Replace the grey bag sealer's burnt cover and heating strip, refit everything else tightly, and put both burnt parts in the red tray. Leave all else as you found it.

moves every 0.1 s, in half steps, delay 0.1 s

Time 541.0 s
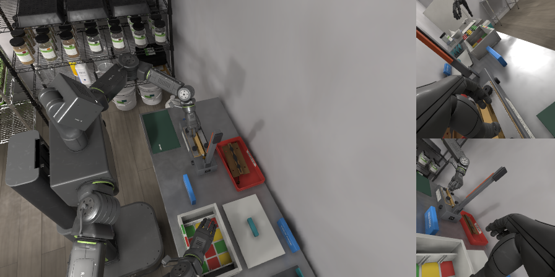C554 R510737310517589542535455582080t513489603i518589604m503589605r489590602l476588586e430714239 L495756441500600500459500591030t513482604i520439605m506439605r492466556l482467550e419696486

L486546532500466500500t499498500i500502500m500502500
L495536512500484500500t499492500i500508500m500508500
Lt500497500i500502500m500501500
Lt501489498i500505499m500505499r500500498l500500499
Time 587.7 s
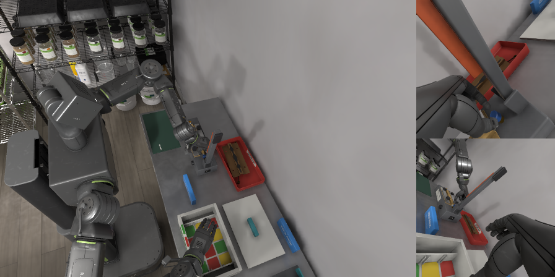C554 R510737309517589542535455582080t513489603i518589604m503589605r489590602l476588586e430712240 L514760409500600500401500483010t513476604i513445605m505463560r492466554l482467548e451687464

Ll500500501
L496508502l500500501
L496518502l500500501
L497526500
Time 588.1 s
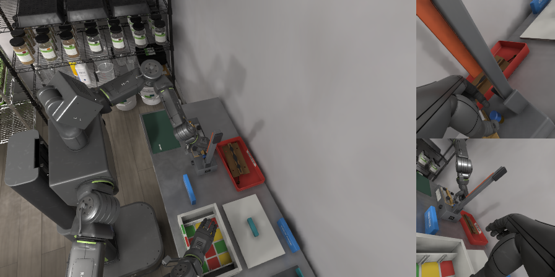C554 R510737309517589542535455582080t513489603i518589604m503589605r489590602l476588586e430712240 L514761410500600500401500483013t513479604i513443605m505463562r492466555l482467549e451687464

L499526502t500498500
L499518502t500495500i500503500
hold
Lt500496500i500503500
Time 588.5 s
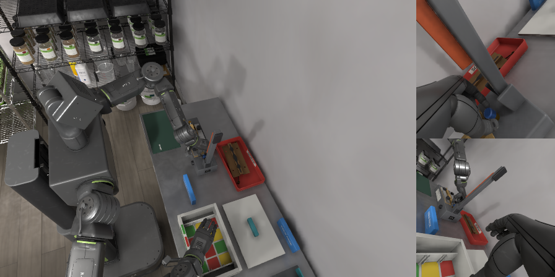C554 R510737309517589542535455582080t513489603i518589604m503589605r489590602l476588586e430712240 L514765410500600500401500483009t513476604i513444605m505463562r492466555l482467550e452690464

Lt500496500i500503500
Lt500496500i500503500
Lt500501500i500503500
Li500504500
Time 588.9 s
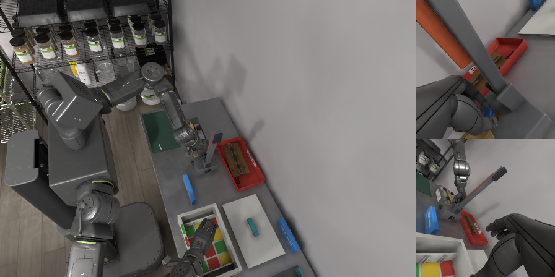C554 R510737309517589542535455582080t513489603i518589604m503589605r489590602l476588586e430712240 L514765410500600500401500483005t512473605i513448605m505463562r492466555l482467550e452690464

Lt500497499i500501500
Lt501490498i501507498m500500499r500500499
Lt502484495i502512495m500500497r500500497l501500498
Lt502483494i503514494
L497498500i502515494m500500497e501494498
L497494500m500500497r500500498l501500498e501492498
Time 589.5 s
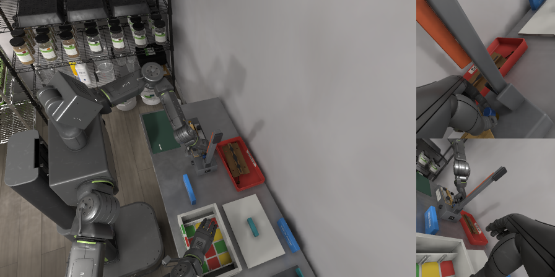C554 R510737309517589542535455582080t513489603i518589604m503589605r489590602l476588586e430712240 L514765410500600500401500483003t513472604i514450605m505463560r492466553l482467548e452690464

L497492500r500500498e500492500
Lm500500497r500500498l500500498e500496500
hold
Lm500500498r500500498l500500498
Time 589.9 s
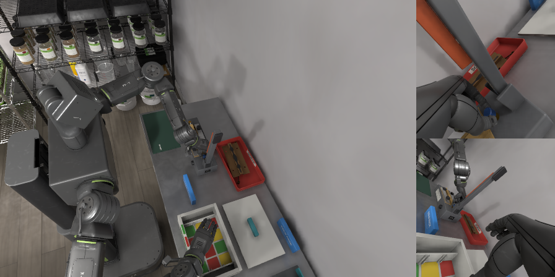C554 R510737309517589542535455582080t513489603i518589604m503589605r489590602l476588586e430711240 L514765410500600500401500483003t513472604i513450605m505463557r492466551l483467546e452689463

Lm500500498r500500498
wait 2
Lt501490497i502509497
Lt500498500i500502500
Lt500501500i500499500m500500501
Lt500501500i500499500
